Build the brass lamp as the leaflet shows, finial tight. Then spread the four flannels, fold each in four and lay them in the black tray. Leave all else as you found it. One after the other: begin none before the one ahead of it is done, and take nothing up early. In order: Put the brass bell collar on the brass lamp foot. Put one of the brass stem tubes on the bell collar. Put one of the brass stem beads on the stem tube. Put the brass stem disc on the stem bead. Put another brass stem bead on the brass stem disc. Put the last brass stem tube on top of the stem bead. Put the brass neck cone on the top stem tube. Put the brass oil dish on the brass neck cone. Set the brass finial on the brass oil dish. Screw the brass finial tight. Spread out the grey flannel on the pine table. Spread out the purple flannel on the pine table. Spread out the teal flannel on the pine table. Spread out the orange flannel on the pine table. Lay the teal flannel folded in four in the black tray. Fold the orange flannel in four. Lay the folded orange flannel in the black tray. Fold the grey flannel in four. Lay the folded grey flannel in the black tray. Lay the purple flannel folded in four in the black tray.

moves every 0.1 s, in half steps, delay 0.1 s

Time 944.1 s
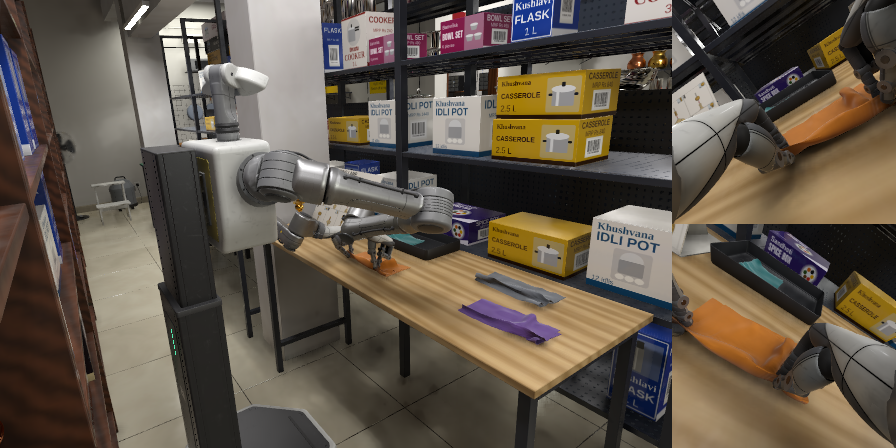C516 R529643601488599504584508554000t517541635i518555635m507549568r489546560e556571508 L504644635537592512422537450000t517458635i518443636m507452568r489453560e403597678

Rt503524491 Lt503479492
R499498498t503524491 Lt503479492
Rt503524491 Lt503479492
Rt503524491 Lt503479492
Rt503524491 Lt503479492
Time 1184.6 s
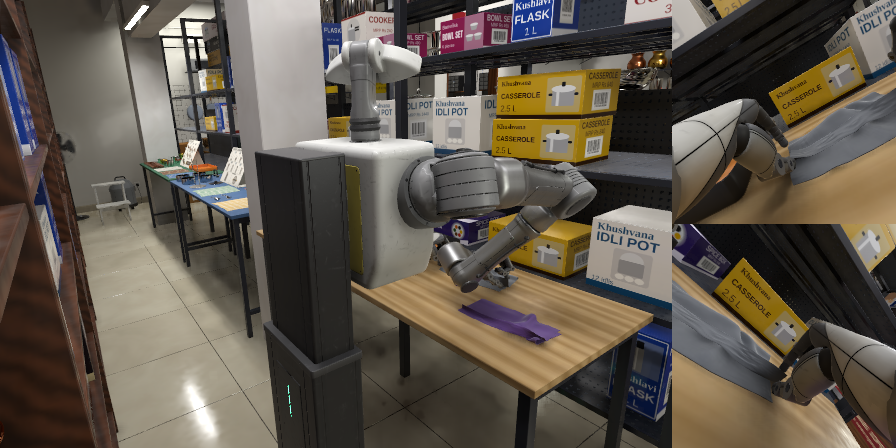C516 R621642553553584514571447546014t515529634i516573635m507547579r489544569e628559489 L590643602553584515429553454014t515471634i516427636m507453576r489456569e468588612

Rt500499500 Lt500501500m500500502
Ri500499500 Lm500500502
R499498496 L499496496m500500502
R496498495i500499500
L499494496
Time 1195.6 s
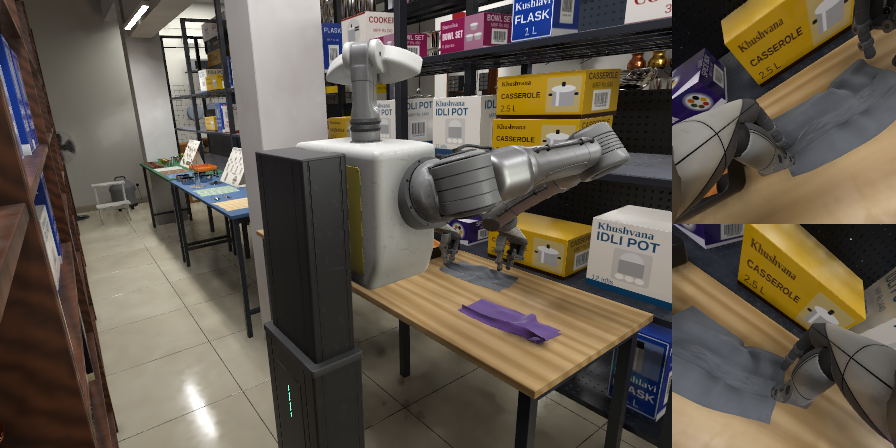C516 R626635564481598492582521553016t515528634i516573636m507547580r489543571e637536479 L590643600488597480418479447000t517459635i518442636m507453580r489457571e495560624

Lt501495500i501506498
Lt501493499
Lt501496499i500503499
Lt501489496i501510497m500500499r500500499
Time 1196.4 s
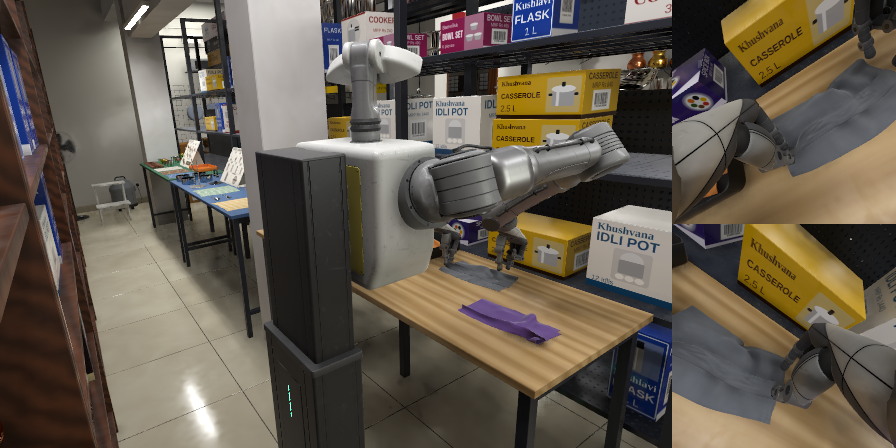C516 R626635564481598492582521553016t515528634i516573636m507547580r489543571e637536479 L590643600488597480418479447000t517458635i518444636m507453576r489457568e495560624

L499492496502500499500t503477491m500500497r500500497
L497488497503500497500t503477491m500500497r500500497
L497482497504500494500t503477491m500500497r500499497
L496480495503500492500t503477491m500500497r500499497
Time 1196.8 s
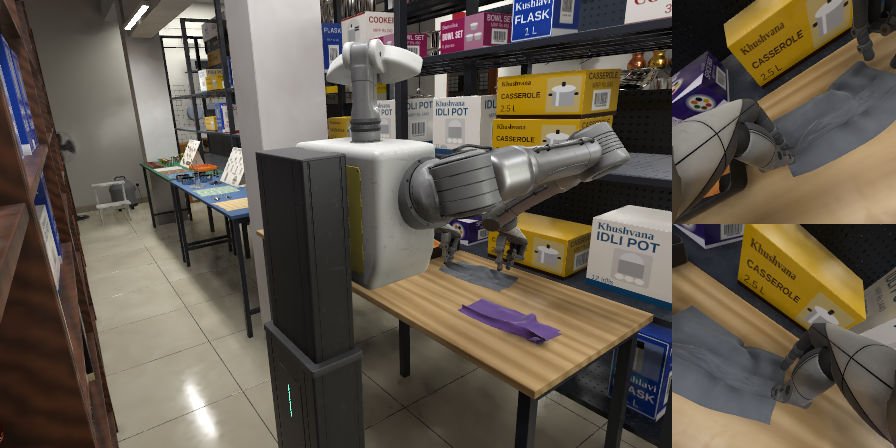C516 R626635564481598492582521553016t515528634i516573636m507547580r489543571e637536479 L590641600491598482417482447000t517458635i518444636m507453572r489456564e493559624

L496478495505500491500t503477491m500500497r500499497
L493478494505500491500t503477491m500500497r500499498
L493478494506500493500t503477491m500499498r500499498
L494478496504500494500t503477491m500499498r500499499
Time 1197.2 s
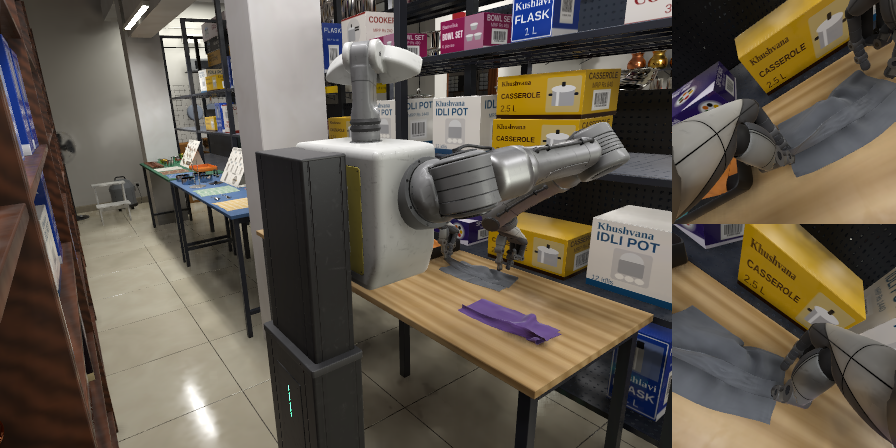C516 R626635564481598492582521553016t515528634i516573636m507547580r489543571e637536479 L589637599497599486416489446000t517458635i518444636m507453569r489455561e489559625

L497482497504500494500t503477491m500499499r500499499
L499486496502500495500t503477491
L499492496t503477491
Lt503477491
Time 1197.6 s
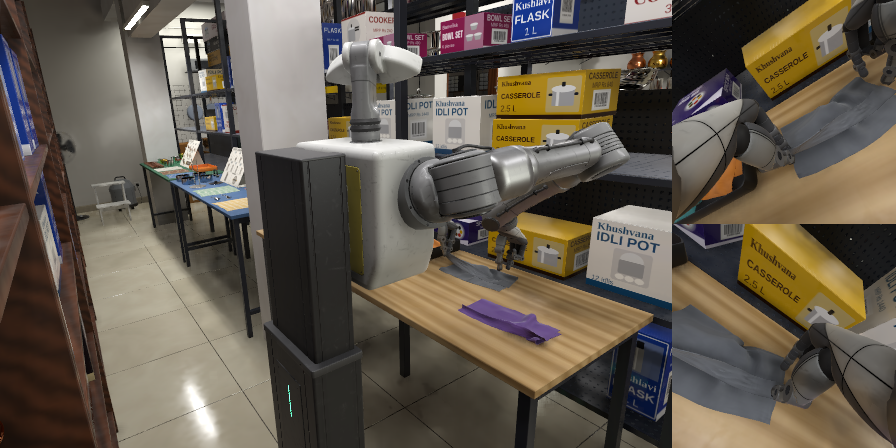C516 R626635564481598492582521553016t515528634i516573636m507547580r489543571e637536479 L589634599500599487416493446000t517458635i518444636m507452568r489454560e488558625

Lt503477491
Lt503477491
Rt500499500i500501500 Lt503477491
R494498502501494502500t499495500i500505500 Lt503477491
R490496506501486502500t499492500i500508500 L499498498500502500500t503477491
R485496510501478504500t499491500i500509500 L499498498499502498500t503477491
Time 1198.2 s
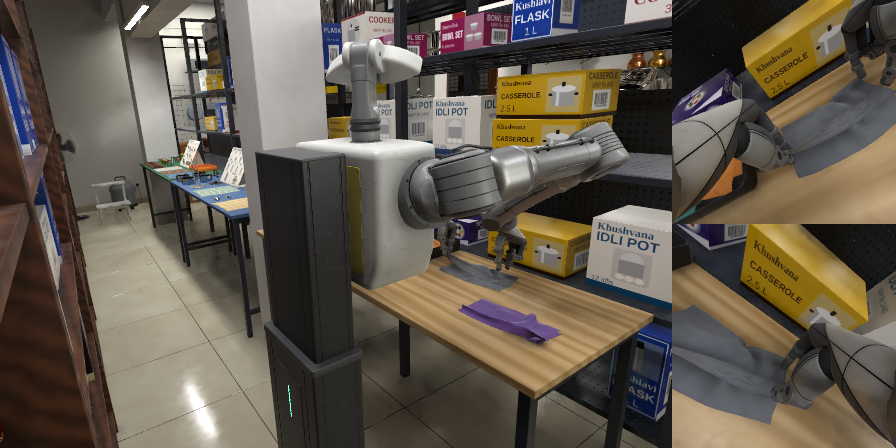C516 R625635565481598491579521557022t514524634i516577636m507547580r489543571e637536479 L589634599500599487416493447000t517458635i518444636m507452568r489454560e487558625

R480496514501472504500 L499498498497502499500t503477491
R478496515500468504500 L499498498497502497500t503477491
R478494515500468506500 L499498498497504497500t503477491
R480494514502470506500e494498511 Lt503477491
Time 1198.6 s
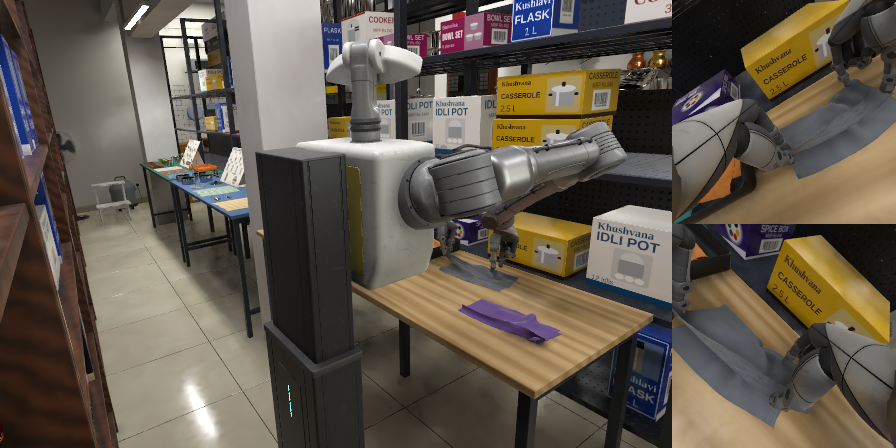C516 R620635569480597486563524574031t513518634i516583636m507547580r489543571e636536481 L589634599501599485414493449000t517458635i518444636m507452568r489454560e486558625

R481496516502470506500e490494517 L499498496497502499500t503478491
R479496517502468506500 L499498496497502497500t503478491
R478496515501468504500 L499498498497502497500t503478491
R478494515501470504500 L499496498497502499500t503477492
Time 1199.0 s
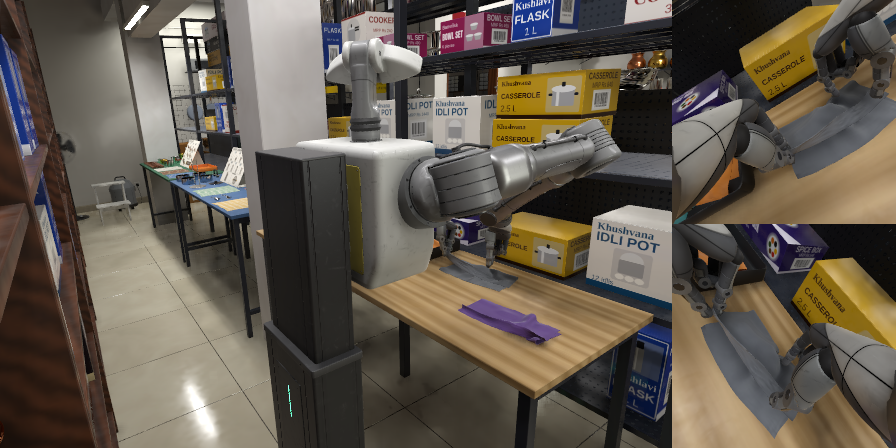C516 R616634573480596482543525587031t513518634i516583636m507547580r489543571e634534484 L589634599502598483414493450000t517458635i518444636m507452568r489454560e485558625

R480496514502470506500 L499498498497504499500t503477492
R479500513502472506500 L499498498497504499500t503477492
R479506513501478504500 L499498498497502499500t503478491
R482520509501486502500 L499496498497502497500t503477491
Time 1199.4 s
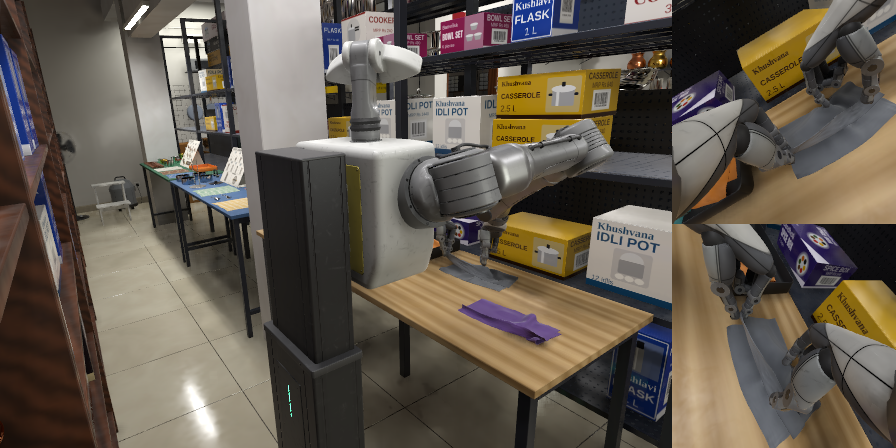C516 R612635576481596479523526594031t513518634i516583636m507547580r489543571e632535487 L589634599503598480412493452000t517458635i518444636m507452568r489454560e484557625

R483530505500494500500 Lt503477491
R486528501e491522514 L499498498497502499500t503477491
R491520499500500500500e490516513 Lt503477491
R495510498 Lt503477491
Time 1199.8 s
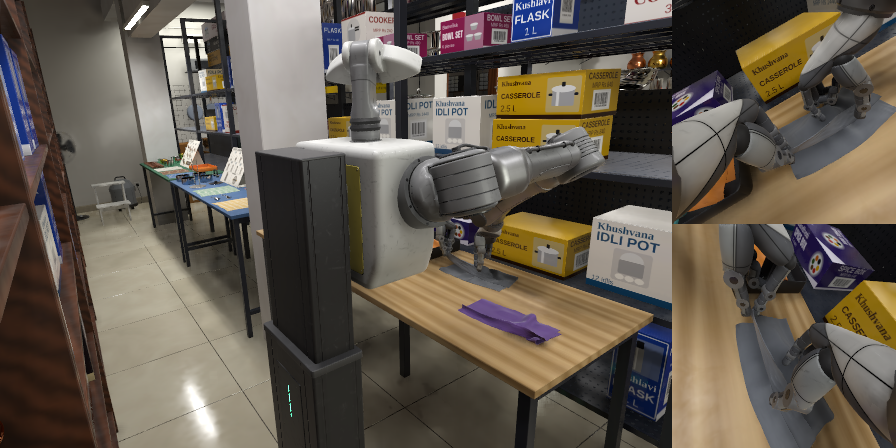C516 R609641578481596478520526594031t513518634i516583636m507547580r489543571e630540490 L589634599503598478412493454000t517458635i518444636m507452568r489454560e483557625

Lt503477491
R500498496 Lt503477491
Lt503477491
Lt503477491
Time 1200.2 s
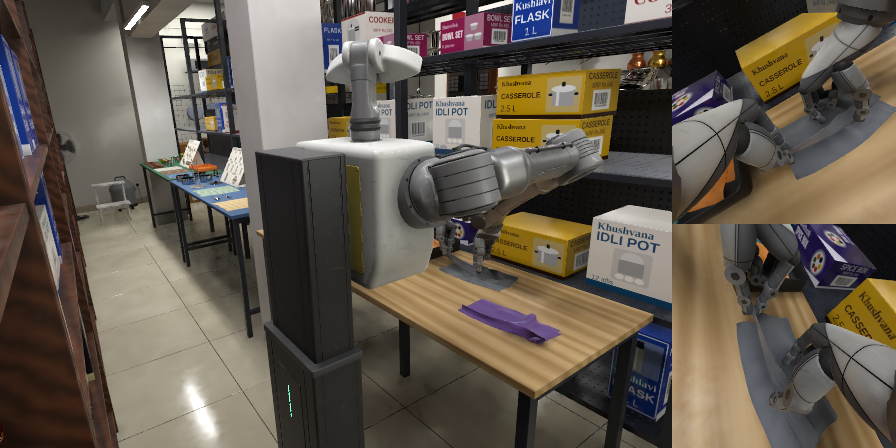C516 R609641578481596478521526594031t513518634i516583636m507547580r489543571e630540490 L589634599503598478412493454000t517458635i518444636m507452568r489454560e483557625

Lt503477491
R497500497 Lt503477491
R493500494 L497500497t503477491
R490502491 L497502497t503477491
R487502488 L497502497t503477491
R486502486 L496504495t503477491
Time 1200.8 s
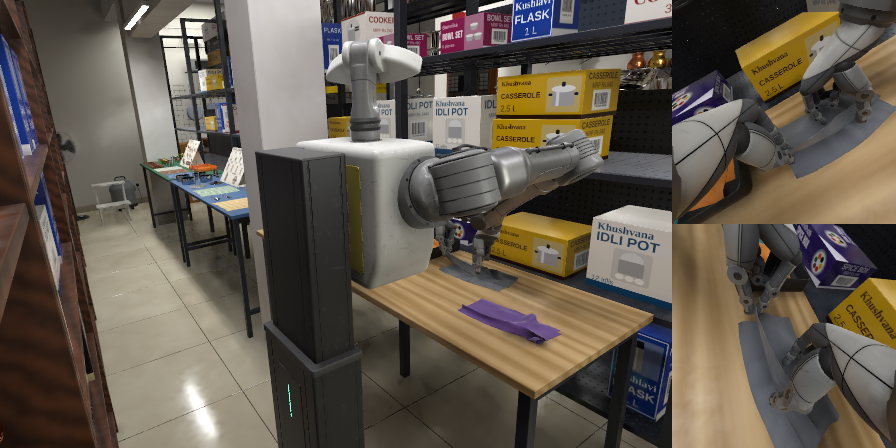C516 R607642577481596478521526594031t513518634i516583636m507547580r489543571e630540489 L589635599503598478412493454000t517458635i518444636m507452568r489454560e483557625

R487502484 L496504495t503477491
R486500482 L496504495t503477491
R487500479 L495504498t503477491
R492500480 L495504498t503477491
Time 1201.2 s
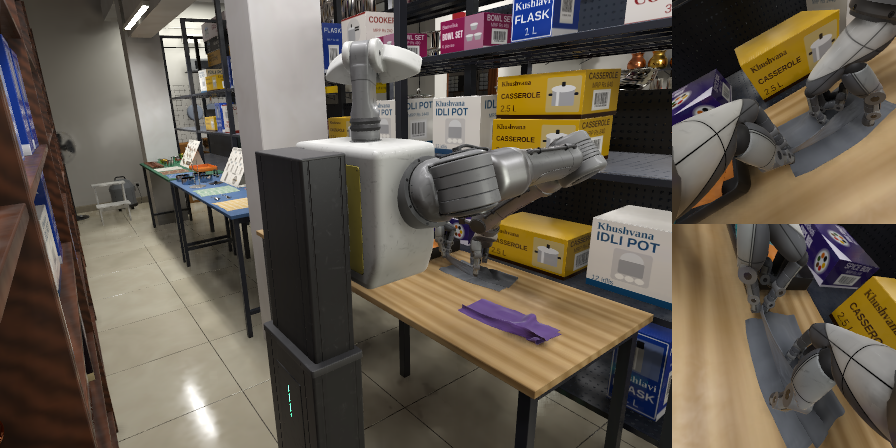C516 R605643574481596478521526594031t513518634i516583636m507547580r489543571e632541487 L588636599503598478412493454000t517458635i518444636m507452568r489454560e482558624

R496498480 L496504495t503477491
R501498480 L496504495t503477491
R505498479 L496504495t503477491
R509498479e505492491 L497504497t503477491
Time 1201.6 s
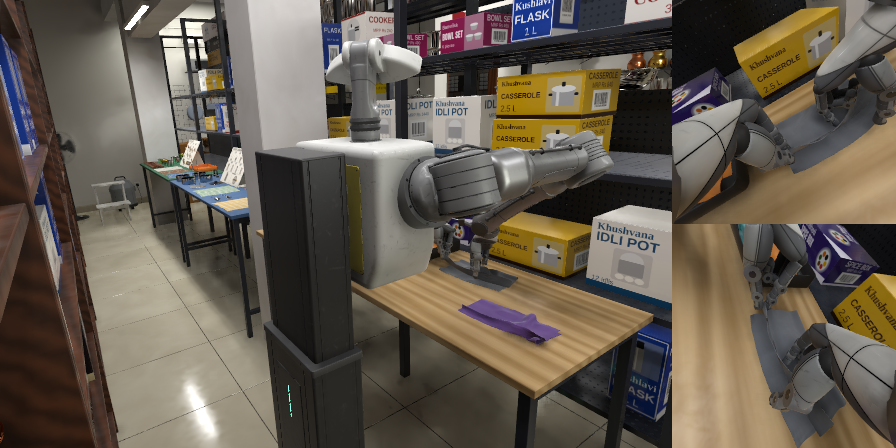C516 R604643570481596478521526594031t513518634i516583636m507547580r489543571e634541484 L587637598503598478412493454000t517458635i518444636m507452568r489454560e482559624

R509498479 L496504495t503477491
R507498480 L496506495t503477491
R507500480 L496504495t503477491
R508500482 L497502497t503477491
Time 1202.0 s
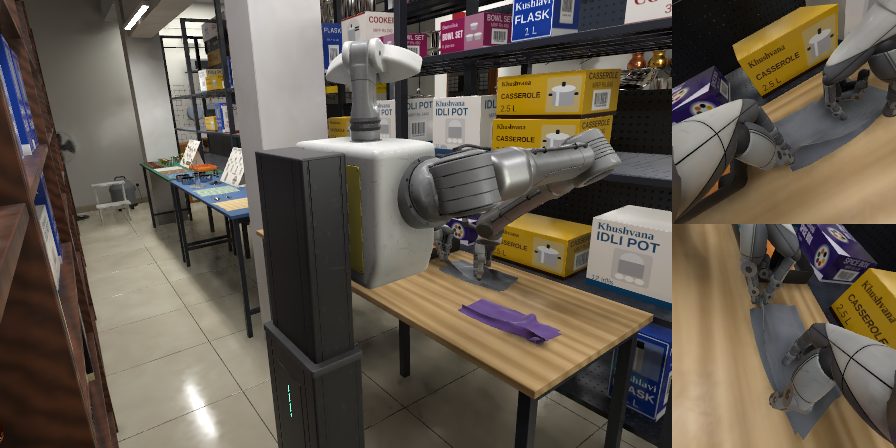C516 R606643566481596478521526594031t513518634i516583636m507547580r489543571e636540481 L586639598503598478412493454000t517458635i518444636m507452568r489454560e481560624

R505498485 L497502497t503477491
R502498488 Lt503477491
Lt503477491
Lt503477491
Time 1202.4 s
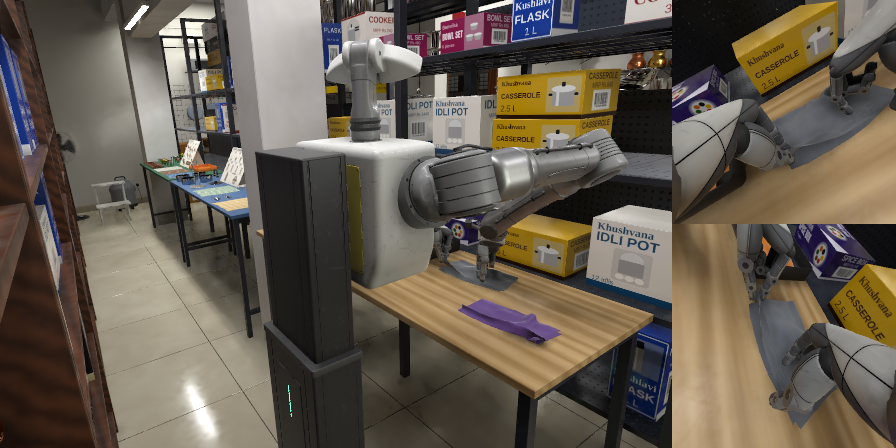C516 R607643564481596478520526594031t513518634i516583636m507547580r489543571e637540479 L586640598503598478412493454000t517458635i518444636m507452568r489454560e481560624

Lt503477491
Lt503477491
R501496497 L499500496502500499500t503477491
R503492497 Lt503477491
R504488494 L497502497503498497500t503477491
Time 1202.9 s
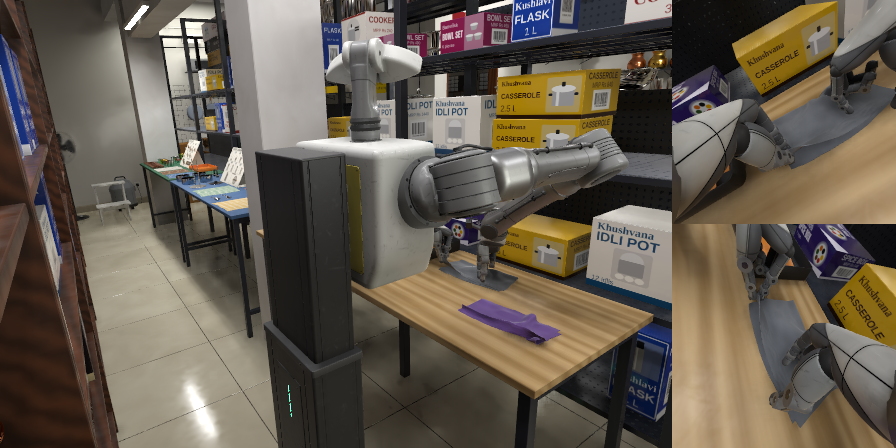C516 R608642564481596478521526594031t513518634i516583636m507547580r489543571e637539479 L586640598504598479412493454000t517458635i518444636m507452568r489454560e481561624

R505482491 L497506499t503477491e504506499
R505480491 L497508497504498499500t503477491
R506480493 L499506496506498498500t503477491
R506482493 L497508497505498496500t503477491
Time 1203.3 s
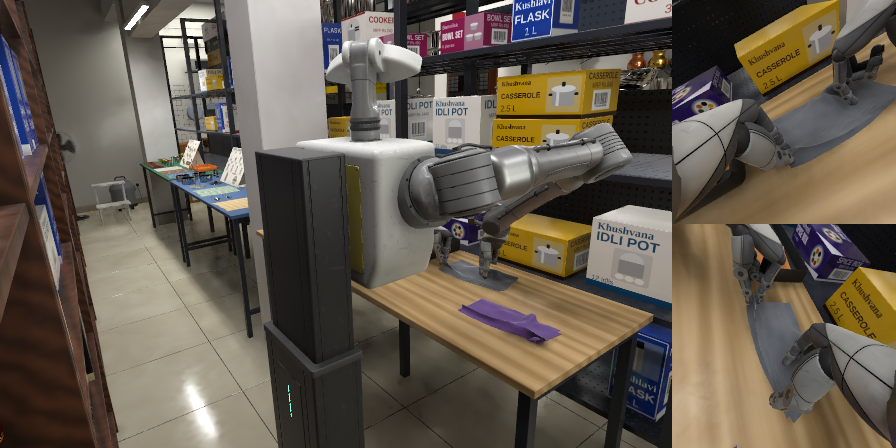C516 R609639563481596478521526594031t513518634i516583636m507547580r489543571e638536478 L585642598506598482412496452000t517458635i518444636m507452568r489454560e481562623

R508480493 L497508497505498496500t503477491
R506482493 L497508497t503477491
R504486494 L499504496503498497500t503477491
R502492495 Lt503477491
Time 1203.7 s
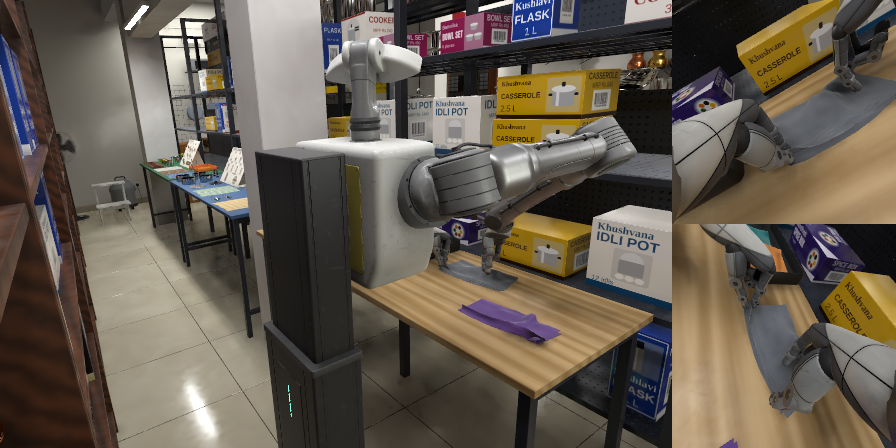C516 R611635562481596478521526594031t513518634i516583636m507547580r489543571e638533476 L585644598509598485413500451000t517458635i518444636m507452568r489454560e479565623

L499500496t503477491
R499496496 Lt503477491
Lt503477491
Lt503477491
